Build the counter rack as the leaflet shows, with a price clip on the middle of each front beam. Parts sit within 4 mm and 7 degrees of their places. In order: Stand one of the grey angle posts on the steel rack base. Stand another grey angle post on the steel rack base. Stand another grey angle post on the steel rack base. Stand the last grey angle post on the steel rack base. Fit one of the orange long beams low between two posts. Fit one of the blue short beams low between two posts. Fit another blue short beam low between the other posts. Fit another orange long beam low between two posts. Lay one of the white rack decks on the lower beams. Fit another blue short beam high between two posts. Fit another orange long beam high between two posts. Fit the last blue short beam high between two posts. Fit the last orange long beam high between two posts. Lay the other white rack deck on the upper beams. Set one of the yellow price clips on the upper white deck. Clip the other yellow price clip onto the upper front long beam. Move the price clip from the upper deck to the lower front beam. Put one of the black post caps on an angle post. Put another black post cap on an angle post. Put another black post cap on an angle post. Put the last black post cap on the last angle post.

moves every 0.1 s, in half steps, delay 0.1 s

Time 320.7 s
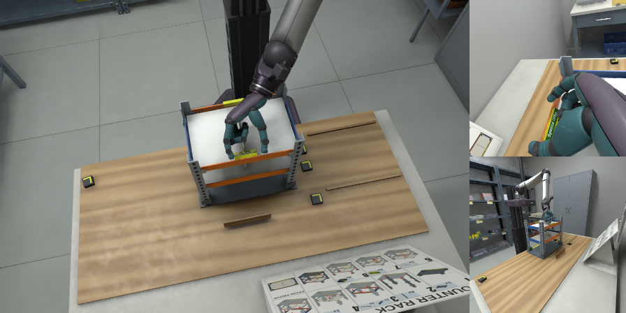C561 R497680350514564424402498480043t515507625i515586625m507544574r491540566l479539559e550577433

hold
Rl499499502
hold
R501512503496502499500t500503499i500494500l498499502
hold
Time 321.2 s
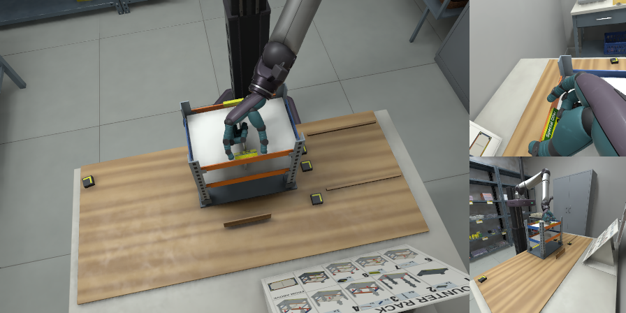C561 R497681351515565425402499480043t515507625i515586625m507544574r491540566l481539558e549577432

Rt500503500i500494500r499501500
Rt500505500i500495500
Ri500495500l499500501
Ri500495500
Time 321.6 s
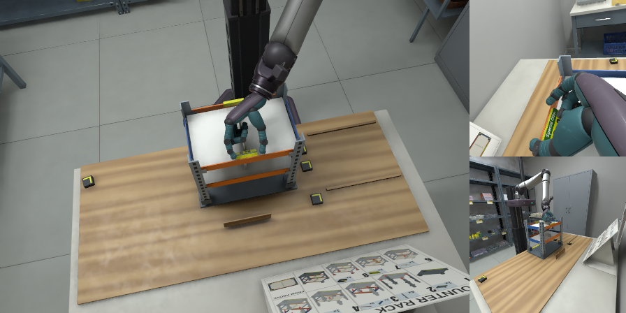C561 R497681351514565425402498480036t515511624i515579625m507544574r490540566l480539558e550577432

Rt500504500i500495500r501500501l498500501
Rt500504500i500495500
Rt500504500i500495500l497500502
Rt500504500i500496500
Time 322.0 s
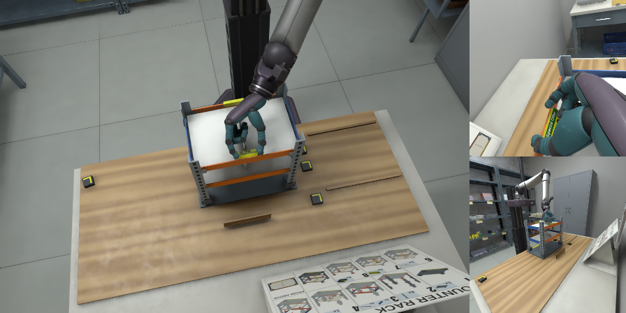C561 R497681351514565425402498480026t515517624i515572625m507544574r491540566l480539558e550577432

Rt500504500i500496500
Rt500504500i500495500
Rt500504500
Rt500504500i500495500
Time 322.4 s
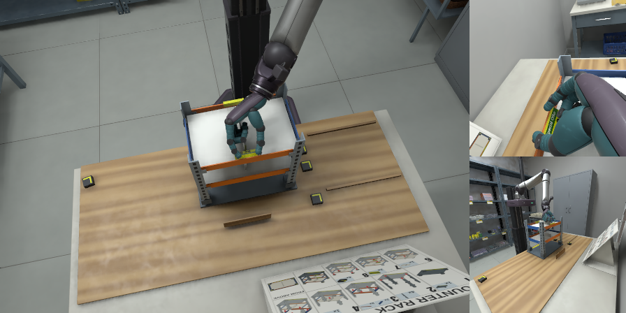C561 R497681351514565425402498480020t515521624i515568625m507544574r491540566l480539558e550577432

Rt500504500i500495500
Rt500504500i500495500
Rt500504500i500495500
Rt500504500i501495500
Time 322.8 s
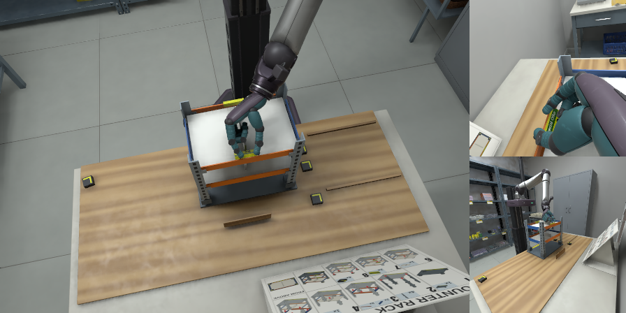C561 R497681351514565425402498480013t515525624i515562625m507544574r491540566l480539558e550577432

Rt500504500i501495500
Rt500505500i501495500
Rt500505500i500495500
Rt500505500i500495500
